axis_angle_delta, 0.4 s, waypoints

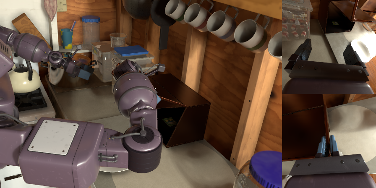R 662 -92 255, 69 -2 -73, -2 -100 1, 11. L 558 373 189, 80 -50 -33, -46 -87 19, 94. Camera 139 -961 778, 42 79 -44, 89 -44 6

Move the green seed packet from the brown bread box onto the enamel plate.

right position: 2.8 -0.1 4.6; rotation: 0.11 0.96 -0.24 2.3; gripper: 0.9
left position: 0.0 0.0 0.0
